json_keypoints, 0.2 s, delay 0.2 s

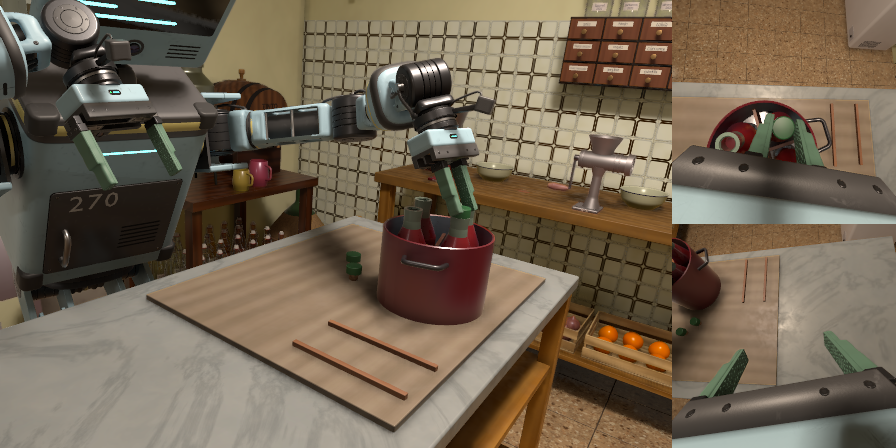R 470 -109 241, 54 20 -82, 34 -94 0, 105. L 725 288 197, 51 -3 -86, -6 -100 0, 28. Base. Camera 1127 -397 393, -67 68 -30, 70 72 6
{"right": {"points": [404.4, -132.9, 338.6, 448.2, -50.7, 240.5, 490.9, -168.1, 240.7]}, "left": {"points": [663.8, 291.7, 299.9, 723.3, 263.8, 196.7, 726.3, 311.5, 196.6]}, "base": [0.0, 0.0, 0.000]}

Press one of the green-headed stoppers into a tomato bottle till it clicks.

{"right": {"points": [406.3, -131.9, 338.9, 450.0, -49.8, 240.7, 492.7, -167.1, 240.9]}, "left": {"points": [664.0, 291.9, 304.6, 724.2, 277.9, 201.2, 725.4, 298.0, 201.2]}}
